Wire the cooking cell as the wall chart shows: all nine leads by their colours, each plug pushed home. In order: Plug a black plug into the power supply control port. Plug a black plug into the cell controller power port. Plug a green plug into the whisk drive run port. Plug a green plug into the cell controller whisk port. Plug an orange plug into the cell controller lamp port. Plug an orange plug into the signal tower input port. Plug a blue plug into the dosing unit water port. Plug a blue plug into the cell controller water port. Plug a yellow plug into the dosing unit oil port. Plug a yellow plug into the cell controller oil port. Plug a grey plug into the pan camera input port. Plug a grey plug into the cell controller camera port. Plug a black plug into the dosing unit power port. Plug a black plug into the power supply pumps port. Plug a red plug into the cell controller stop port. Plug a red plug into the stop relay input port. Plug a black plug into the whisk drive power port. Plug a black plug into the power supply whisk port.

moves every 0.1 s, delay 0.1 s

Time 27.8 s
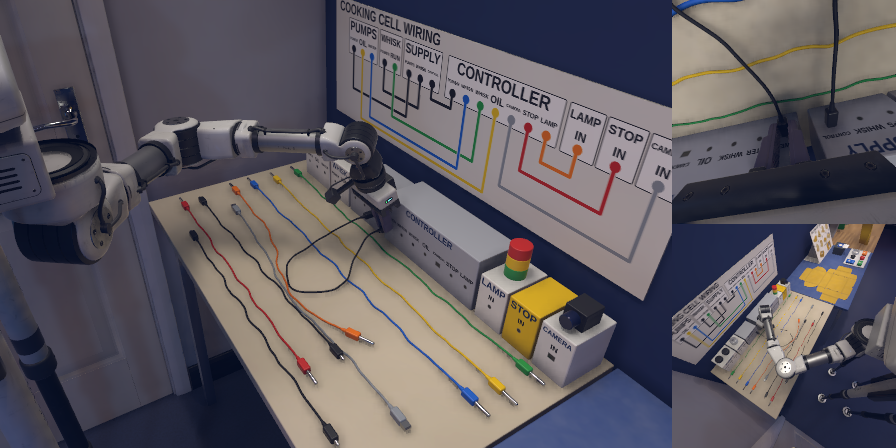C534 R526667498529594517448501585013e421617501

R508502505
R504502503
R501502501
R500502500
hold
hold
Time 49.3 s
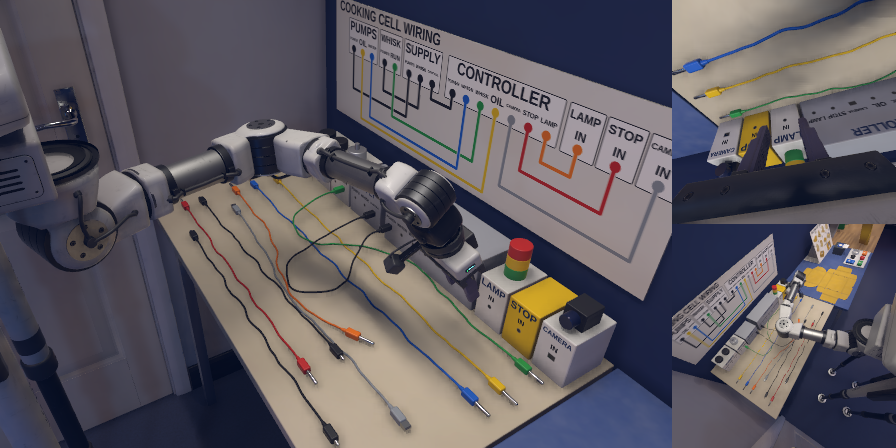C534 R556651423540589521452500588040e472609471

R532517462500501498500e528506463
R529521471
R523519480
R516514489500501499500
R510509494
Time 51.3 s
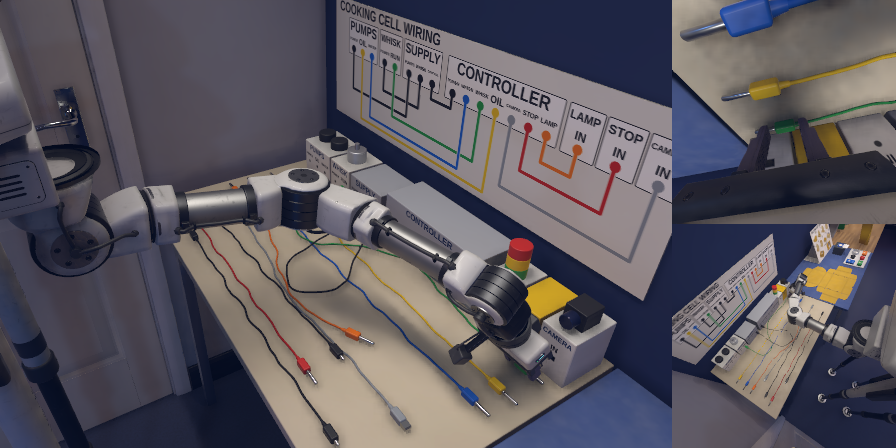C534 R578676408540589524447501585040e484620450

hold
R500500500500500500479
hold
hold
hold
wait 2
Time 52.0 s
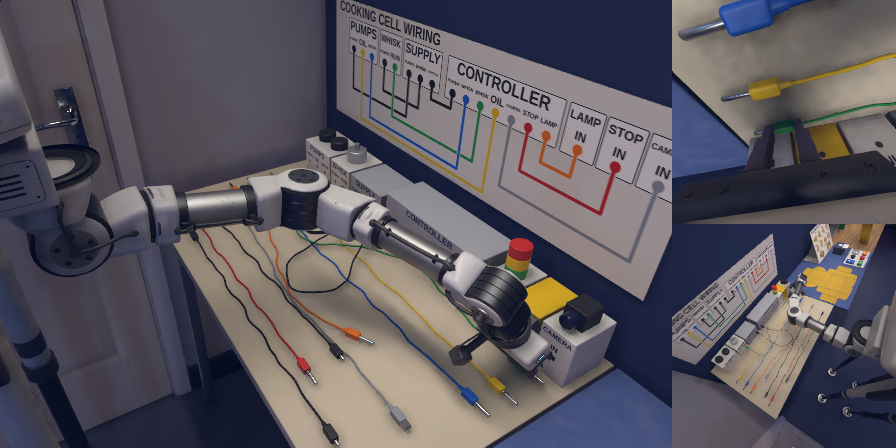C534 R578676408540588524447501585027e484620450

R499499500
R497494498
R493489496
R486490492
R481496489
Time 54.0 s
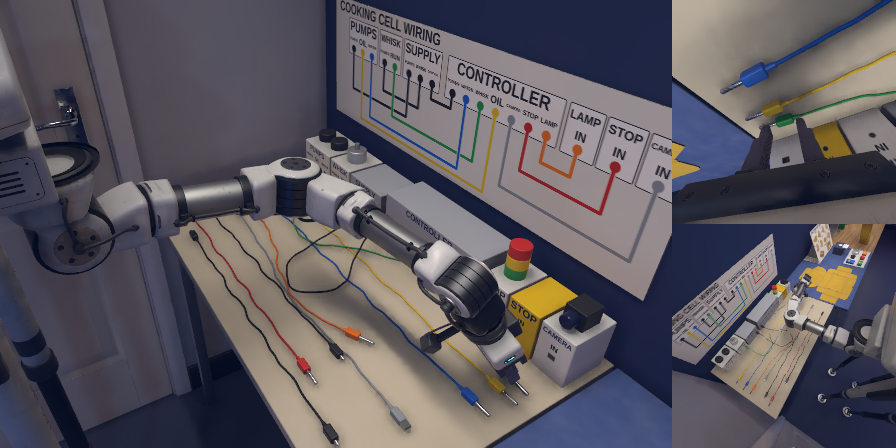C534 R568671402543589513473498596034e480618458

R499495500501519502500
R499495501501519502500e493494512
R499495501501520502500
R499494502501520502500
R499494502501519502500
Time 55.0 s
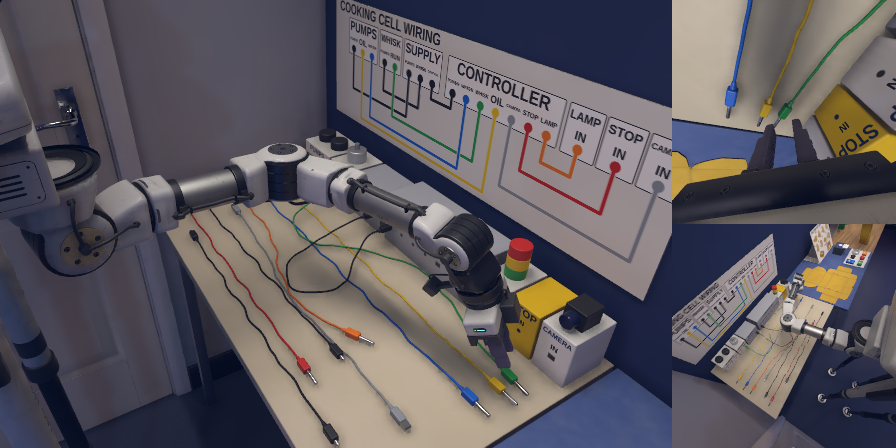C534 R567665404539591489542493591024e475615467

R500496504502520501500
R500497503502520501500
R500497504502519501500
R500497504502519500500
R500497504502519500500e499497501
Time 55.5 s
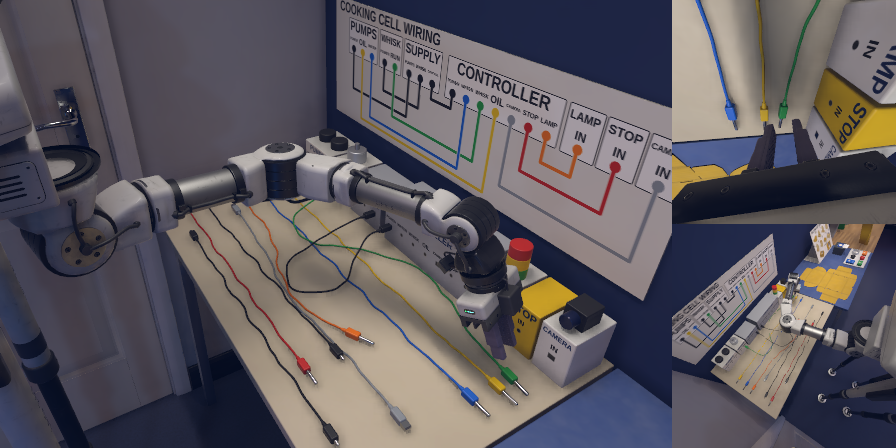C534 R567663406533592480570491570024e474616468

R500497503502516500500
R500497503501513500500
R500499502501509500500
R500499501500505500500
R500499500500502500500
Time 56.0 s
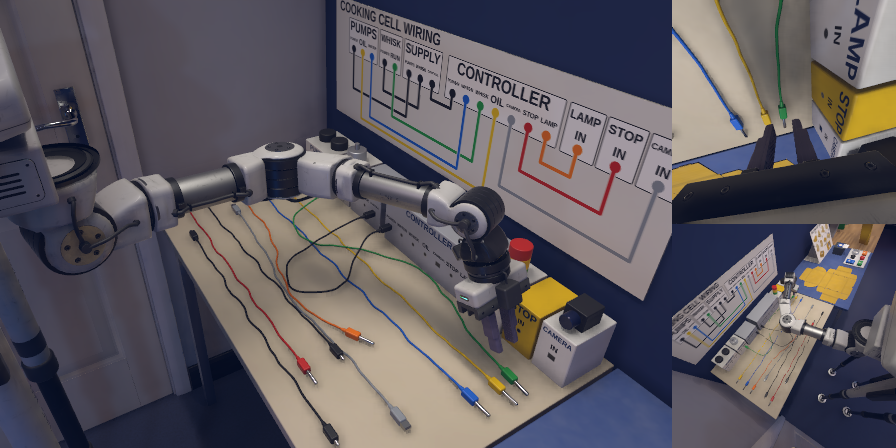C534 R567662407528593475584489554024e474615468

hold
hold
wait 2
R502507498501503498500
R503516496502505497500
R504523494503506496500
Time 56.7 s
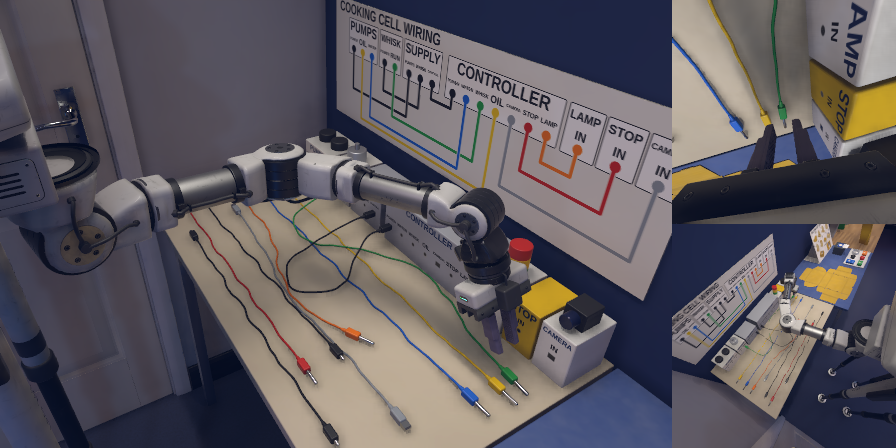C534 R568665407529593476585487550024e474617467

R506524494502506496500
R506522494501504497500
R505518496e502505496
R504512497e504502495
R503507498
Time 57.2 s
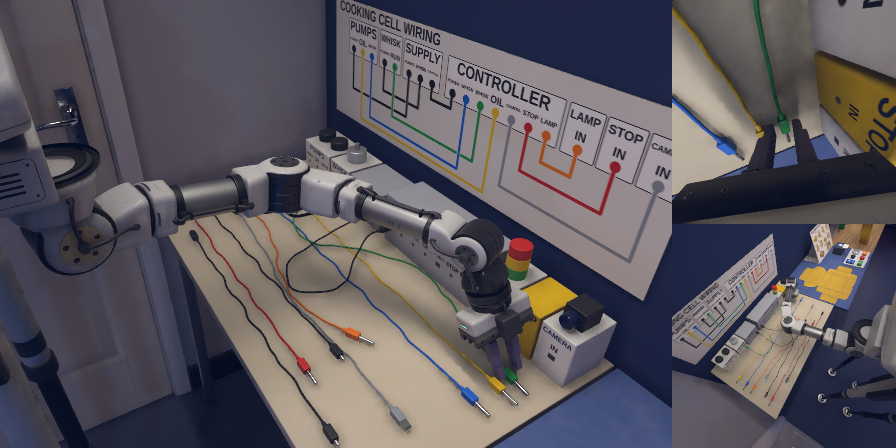C534 R571676404531592476587482545024e476622465

R501504499
hold
hold
R500500500500500500476
hold
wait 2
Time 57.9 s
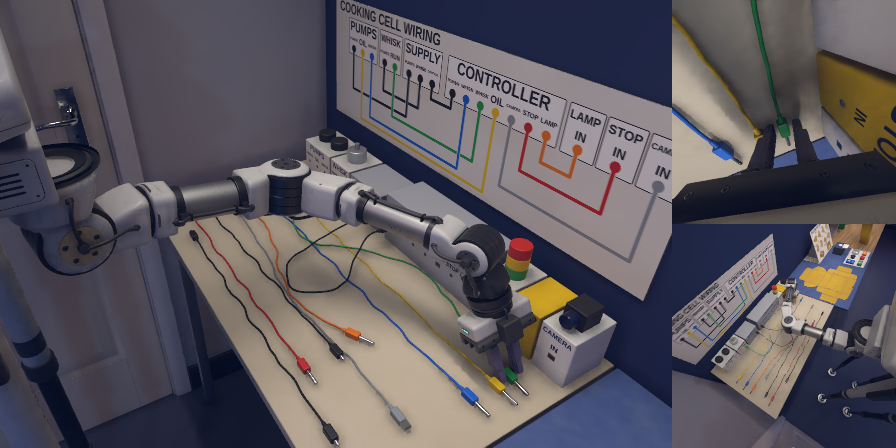C534 R571677404531592476587482545024e476622465

hold
hold
R499498500
R496490501500498500500
R492480503500496501500
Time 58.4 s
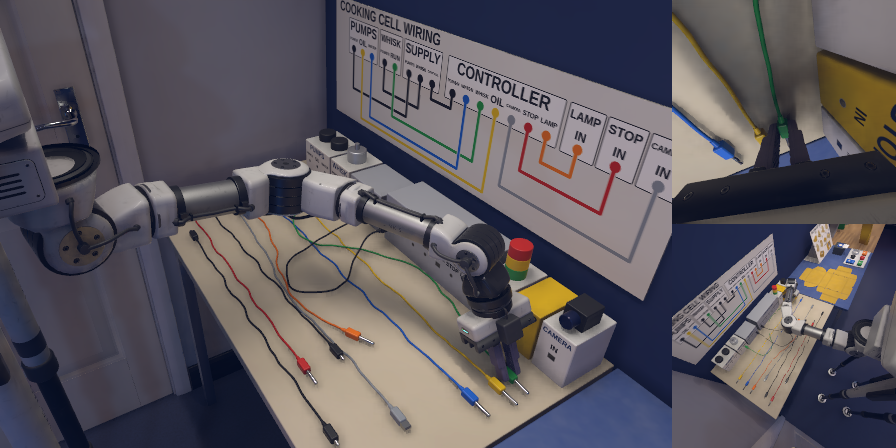C534 R570675404532592476587482546013e475622465

R487471505500490501500
R483467508499484502500e490481515
R480469513499481502500e487479518
R477475519499481502500
R476485525499481502500
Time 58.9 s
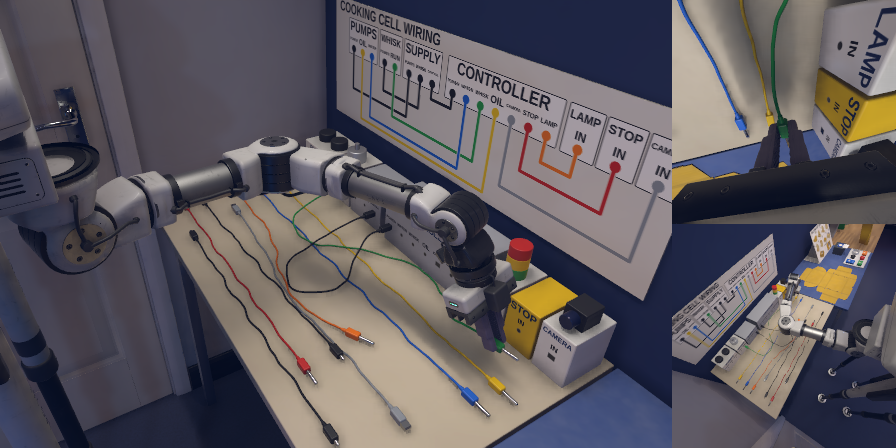C534 R561660410535592484572485568013e470613473

R475491529498481502500
R475497531498481502500e477496522
R475499532498481501500e476496521
R475500532499481501500e475497522
R475500532498481502500e474498520
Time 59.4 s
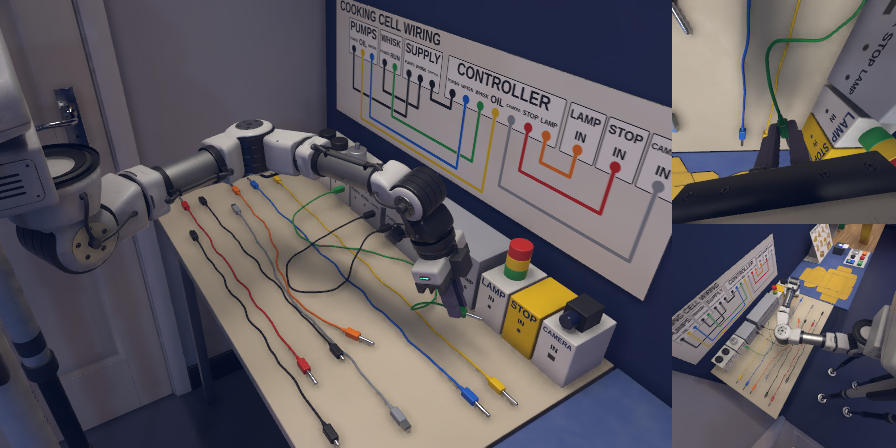C534 R548658425537593493545489589013e457611485

R476500532498481502500
R476500532498481501500
R475500532498481501500
R475501532498481501500
R475501532498481501500e471500514
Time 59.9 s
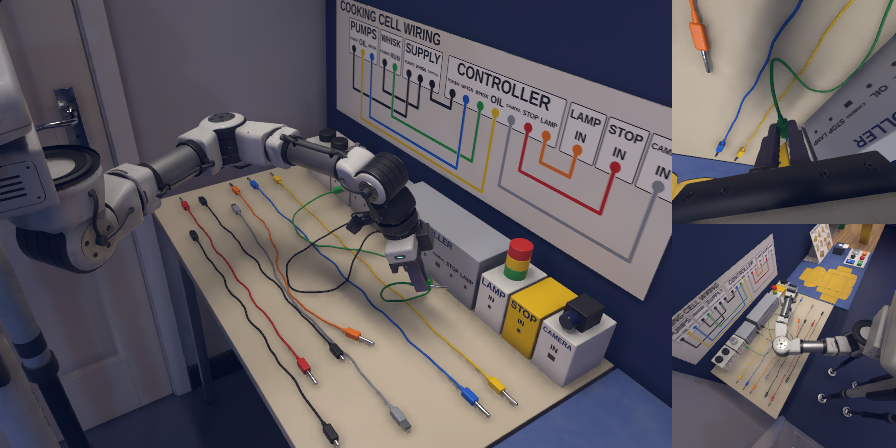C534 R535658442536593502512494599013e442612494

R475500532498481500500e470499513
R475500532499481500500e470499512
R476502532498481500500e473501509
R481503534498481500500
R486506536498481500500
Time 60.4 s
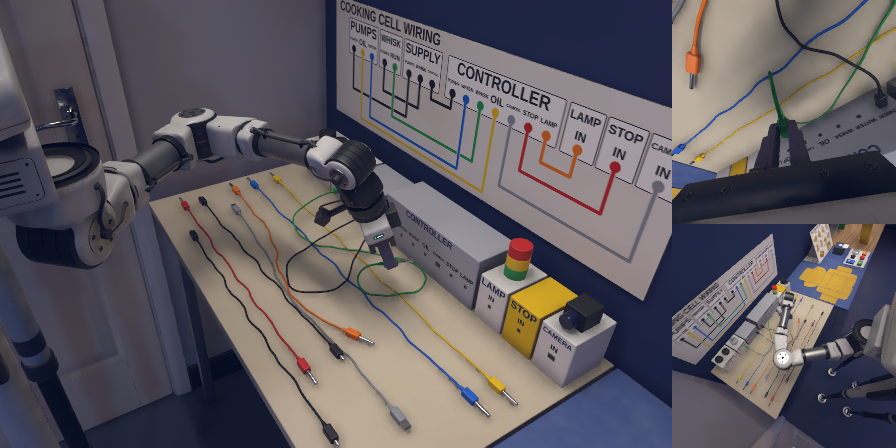C534 R523658459534593510477497597013e427613500

R494511536498480500500
R502515535498481500500
R508515529499484499500e499506500
R510513522500488499500e503505499
R509509515500494499500e503504499
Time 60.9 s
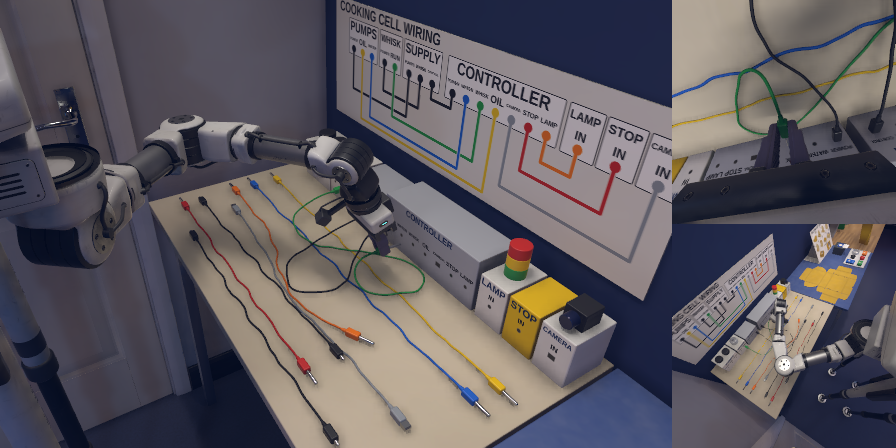C534 R524665475530594517449501586013e424617501

R506507510500498500500e503503499
R503503506e500502500
R501501502
hold
hold
hold
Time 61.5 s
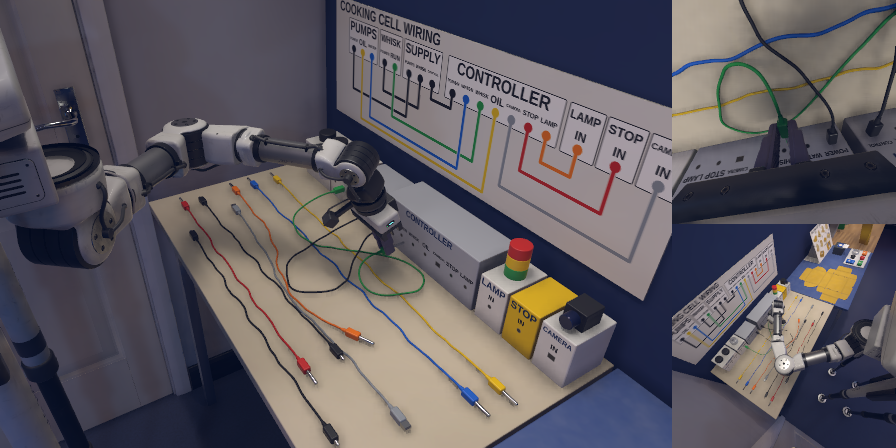C534 R525667478530594518448501585013e424618500

R504500497
R509500495
R510501496
R508501499
R506500502
R506499504
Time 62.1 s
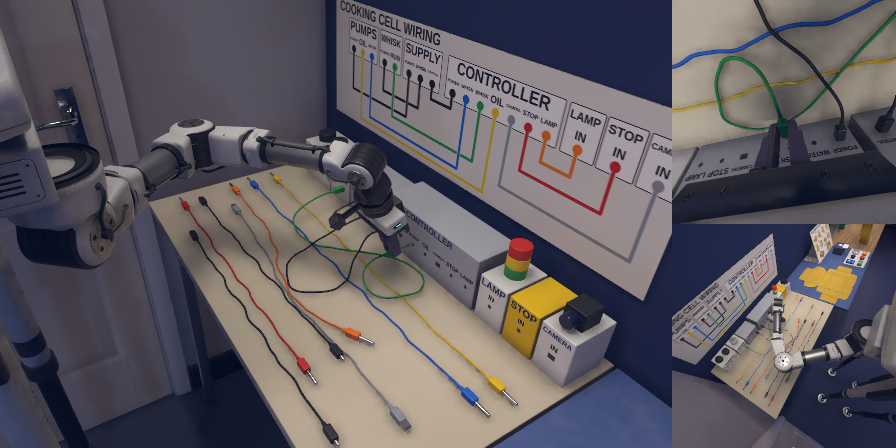C534 R529667477530594518448501585013e428618499

R508500505500500499500
R510501506501500498500e504498499
R513500509e507496498
R512499508
R511499507
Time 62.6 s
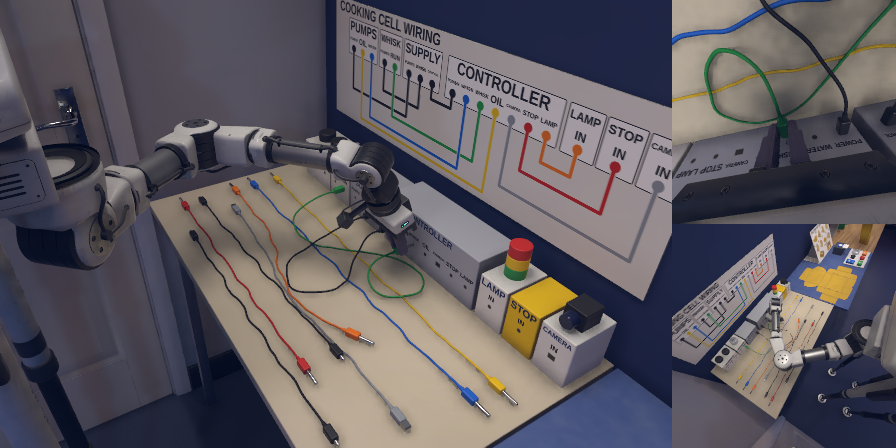C534 R534668480531594518448501585013e431617498

R511499507
R511499508
R509499507
R506499505
hold
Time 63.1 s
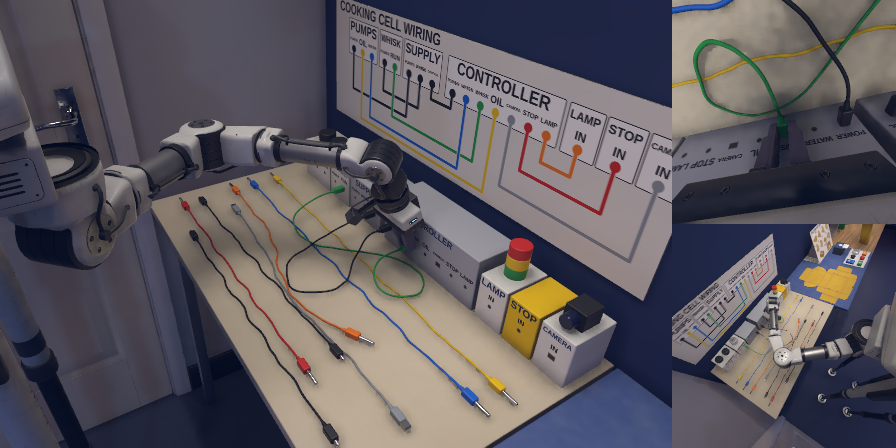C534 R536667481530594517448501585013e434617498

hold
R503499503
R500499501501500497514
R500499501501500498511
hold
hold
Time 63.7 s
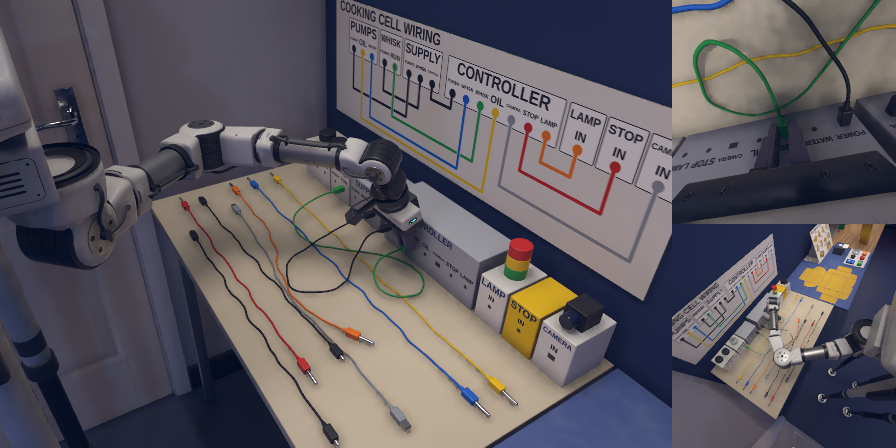C534 R536667481530594517448501585013e433618498

hold
hold
R499499499
R494490495
R489479491500501500500
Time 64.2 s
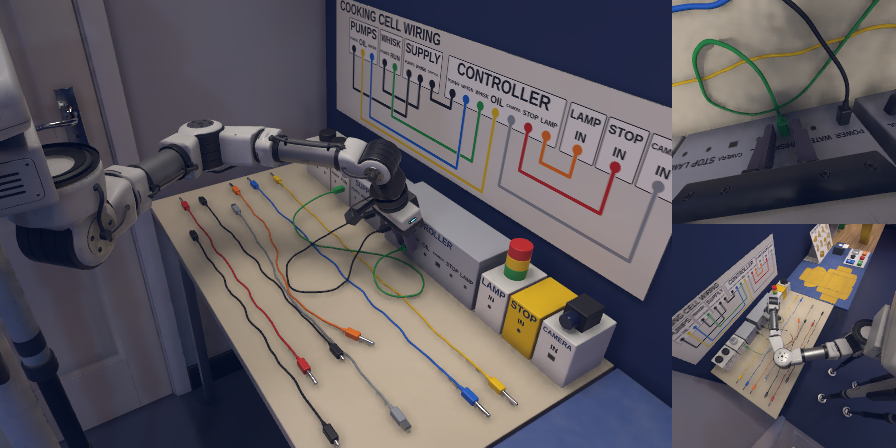C534 R536666481531593518448501585024e432617498

R485472486500506500500e491484504
R484472481500512500500
R483477478500516500500
R483483476500519501500
R483490474500520501500
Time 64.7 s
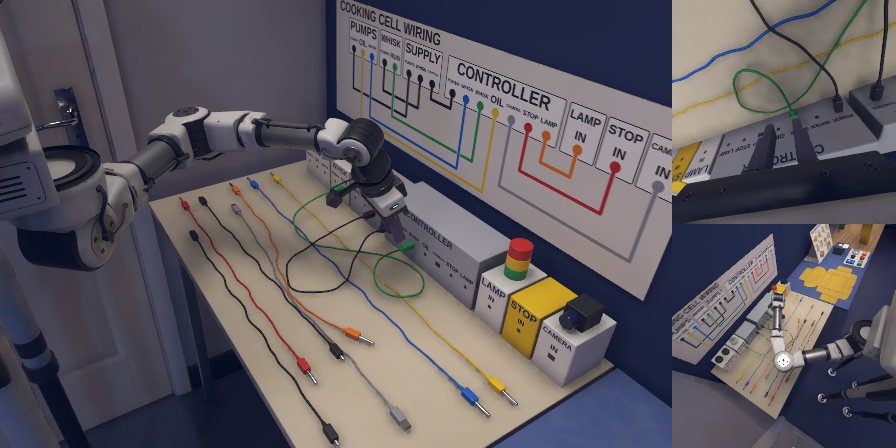C534 R527653471535593512467500595024e426612500

R484494472500520501500e490498503
R484498470499520500500
R483499470500520500500
R483501470500520501500
R484501470500520501500
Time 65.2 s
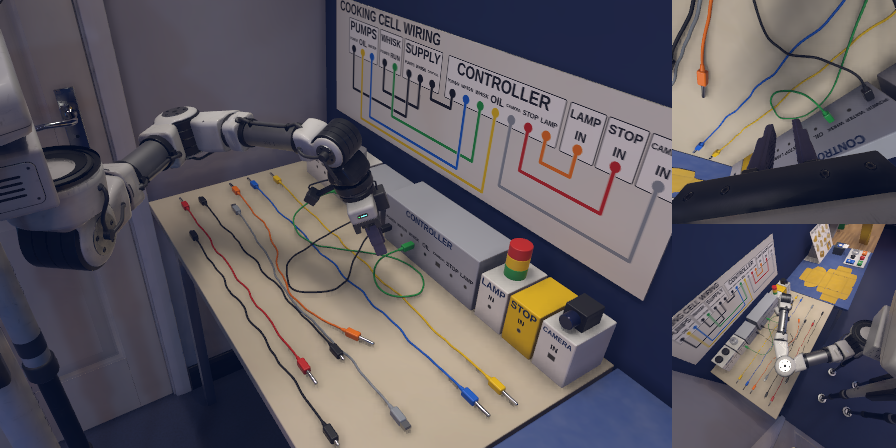C534 R518651456536593499503500600024e422613501

R484502471499520501500e497504500
R483504471499520501500e497503500
R483507471500520500500e498506500
R484511471500520500500e499510500
R485513473500520500500e499510500
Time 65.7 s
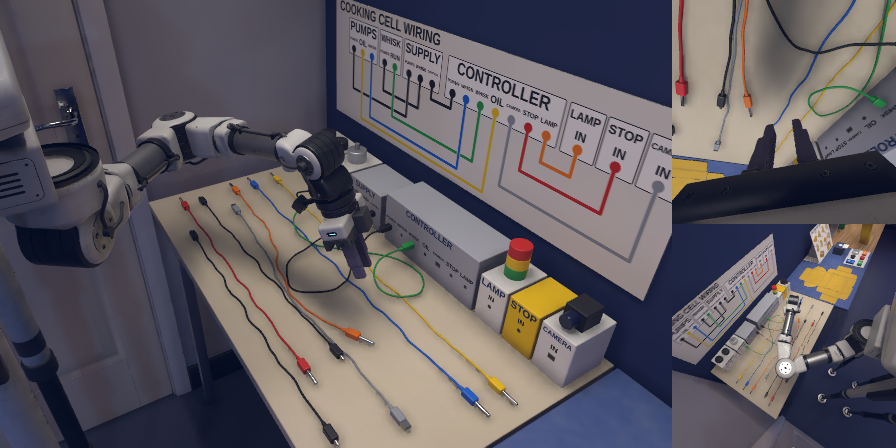C534 R510654440533593487539499592024e420616502

R485514475500520500500
R487516479500517501500
R491513484500513501500
R493511489500508500500
R495508492
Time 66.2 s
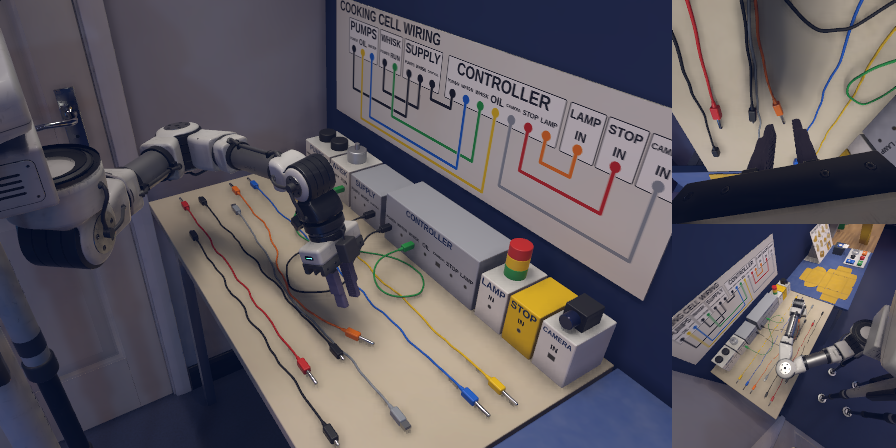C534 R504661430529593479562499579024e421621501

R497505495
hold
hold
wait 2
R501508499500497500500
R503517498500495501500e501506499
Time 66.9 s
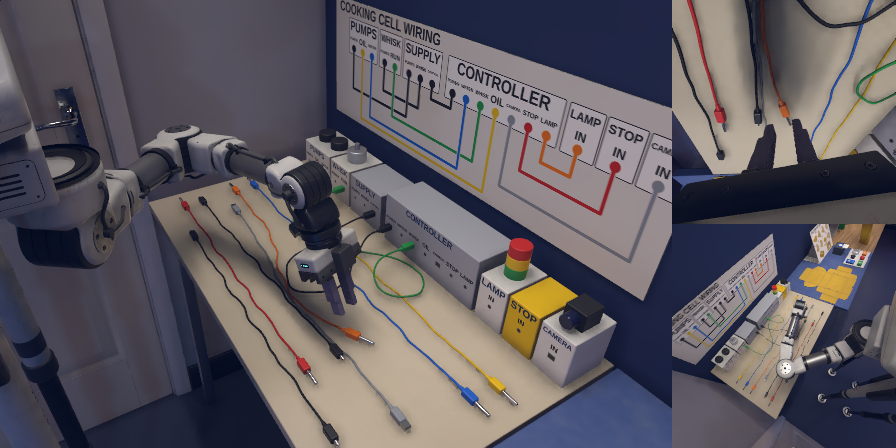C534 R504663429529593479562499579024e421622501

R505523497499493501500e502508498
R506525496500493500500
R505523496
R505518497
R504512498
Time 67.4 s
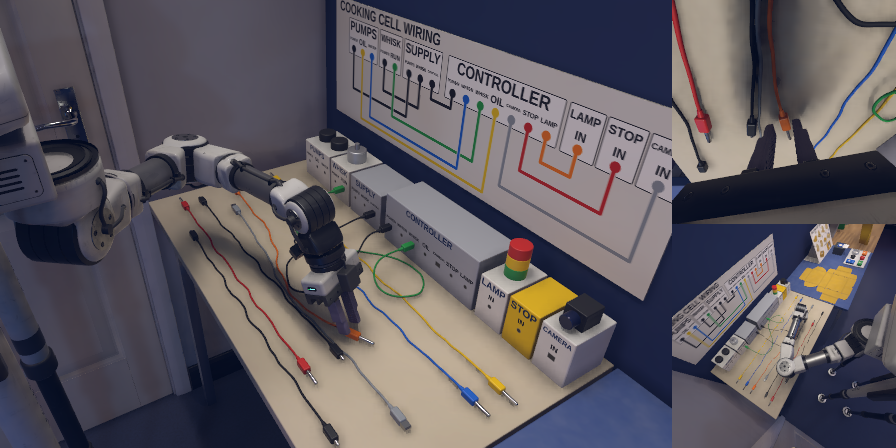C534 R506674427530593481554500584024e423627499

R502508498
R501504499
hold
hold
R500500500500500500476
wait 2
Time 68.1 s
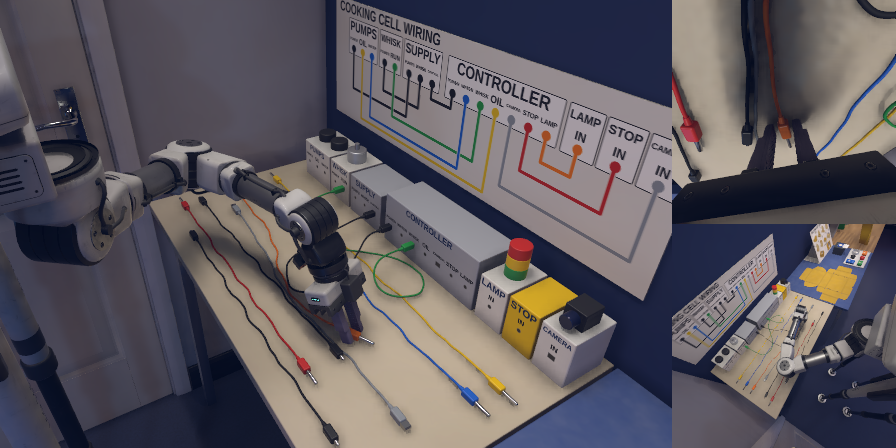C534 R507677427530593481554500584024e424628499

hold
hold
hold
R501498500500499500500
R503490501500498500500
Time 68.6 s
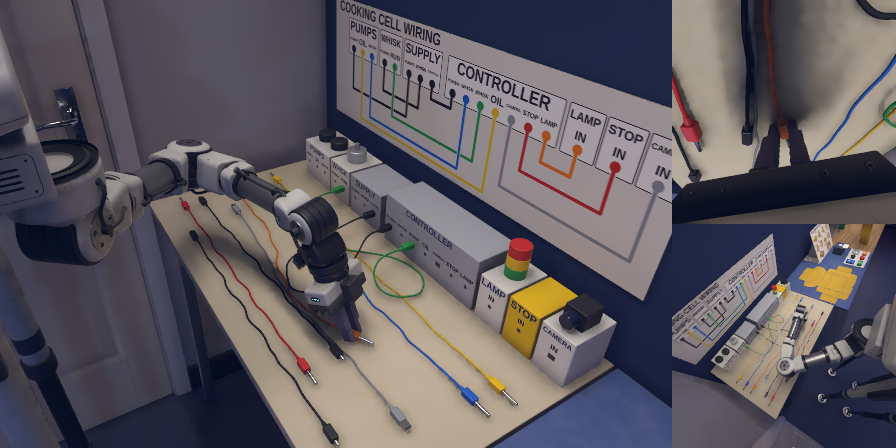C534 R507677427530593481554500584013e424628499

R506481502500495500500
R509475503500489500500
R510473504500484500500e513484499
R513473504500481500500e516483498
R515475505500480500500e517485497
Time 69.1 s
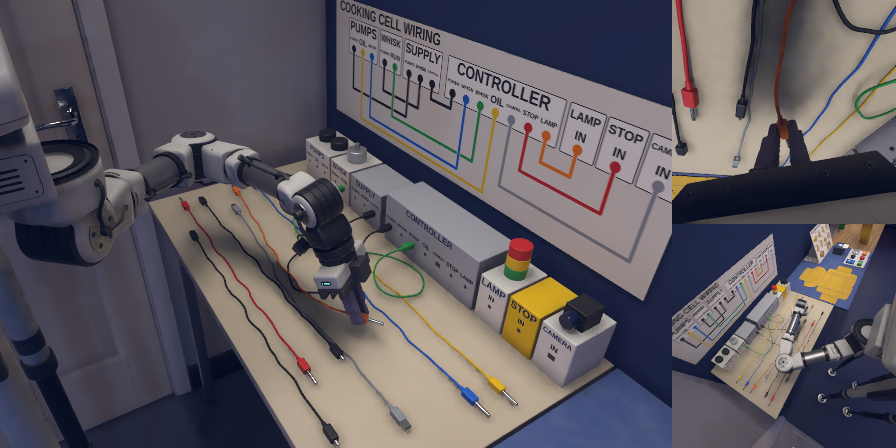C534 R512665428533594488534500594013e429622498

R520480506500480500500e520487495
R524485508500480500500e522488493
R526493509500480500500e522491492
R527499510500481500500
R527504511500481499500
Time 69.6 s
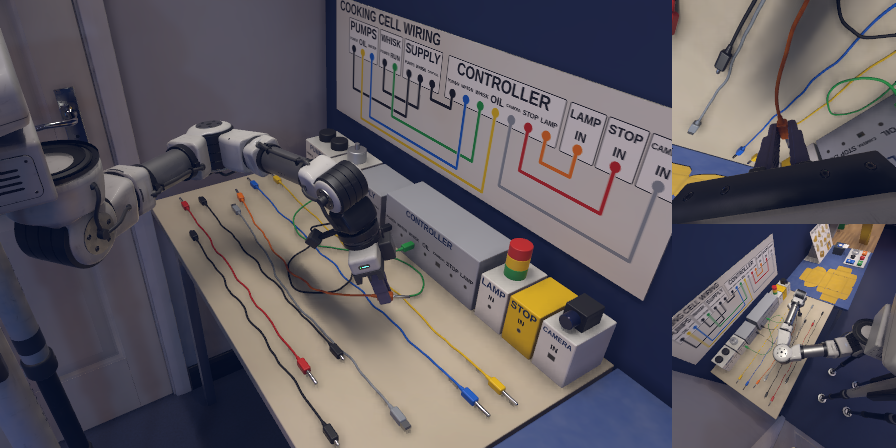C534 R524659433534594499499501600013e440617495

R527506512501480499500
R526508512501480500500
R526509512500480500500
R525511513500480499500e518500489
R524511512500481499500
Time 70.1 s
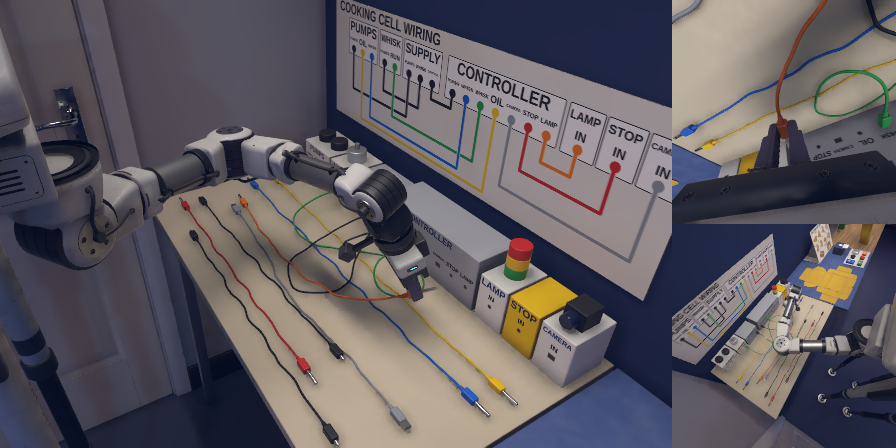C534 R537663439532594512464501593013e450618489

R521509511500484500500
R517508509500488500500
R513506507
R510504505500498499500
R506502503
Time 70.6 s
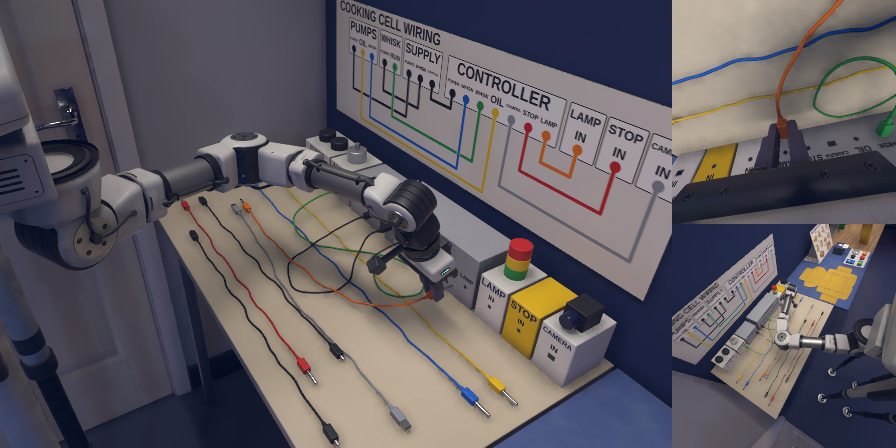C534 R546667444530594517448501585013e456619485

hold
hold
R500500500
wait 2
R504501497
R508501495
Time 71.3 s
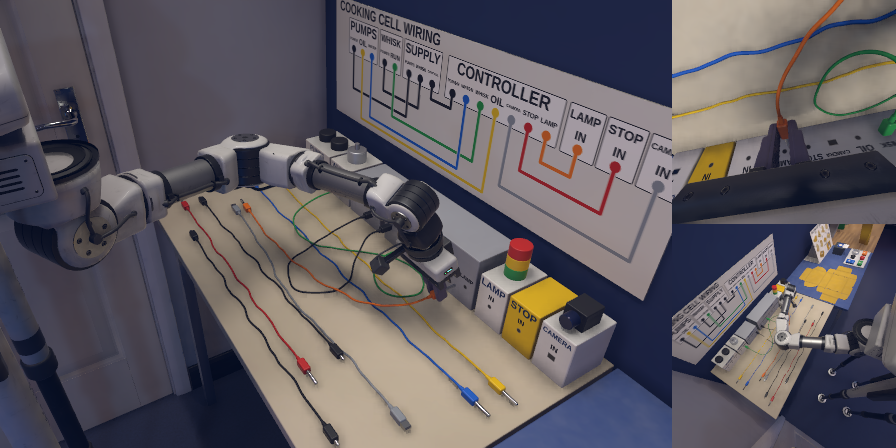C534 R547668444530594517448501585013e456619485

R510500496
R508500500
R507500503
R507500504
R508500505501500499500
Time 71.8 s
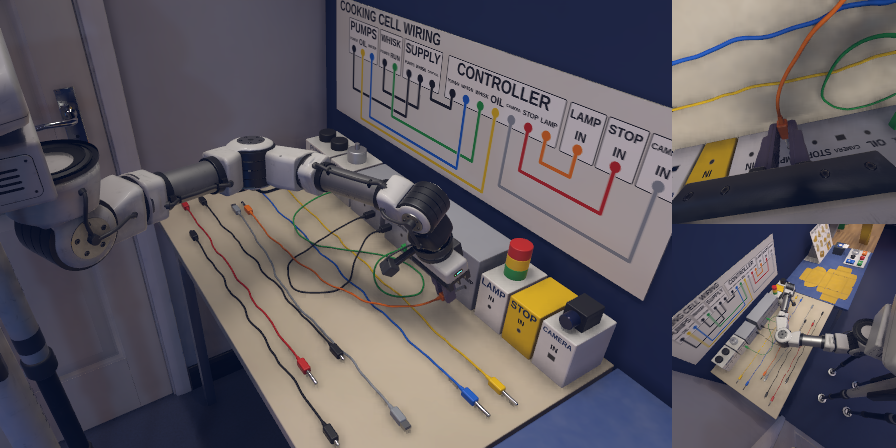C534 R551668444530594517448501585013e459619483

R510500506e503496498
R512499508501500498500e502495499
R512499508
R511499507
R511499507
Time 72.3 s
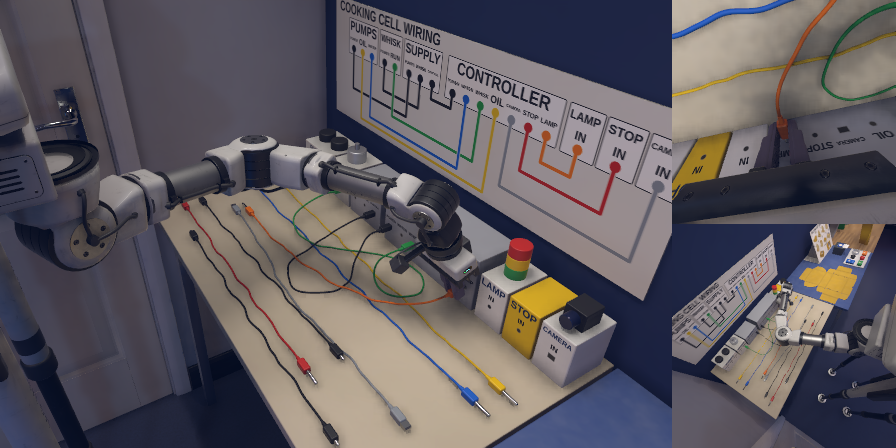C534 R556668446530594517448501585013e461618481

R511499507
R509499506
hold
R506499504
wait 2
R503499502
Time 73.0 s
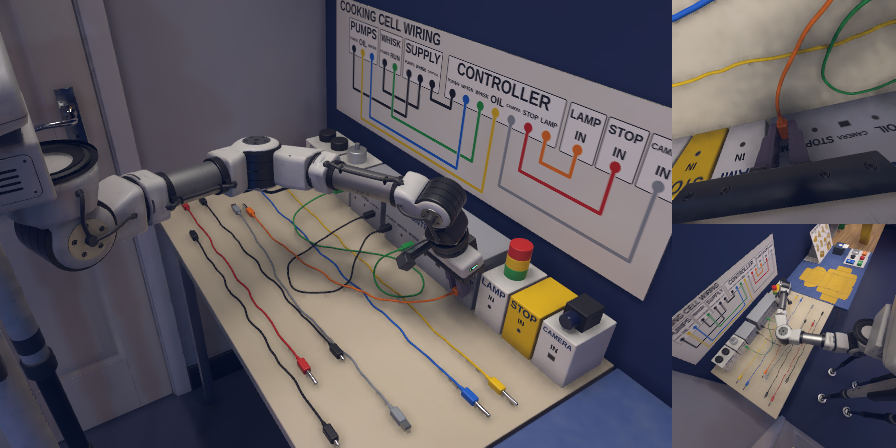C534 R557668447529594517448501585013e462618480

R500499501501500498514
R499499501501500498511
hold
hold
hold
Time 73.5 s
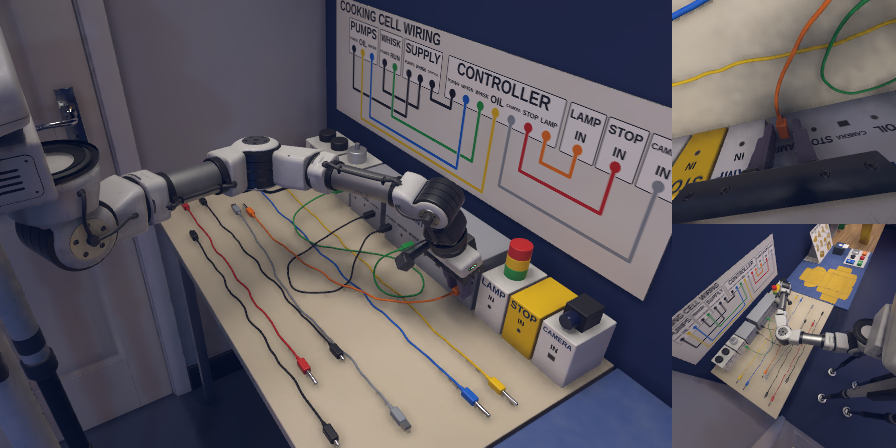C534 R557668448531593518448501585024e461618481

hold
R499498499
R495489498
R488478498500499500500
R478467502500495500500e490482510
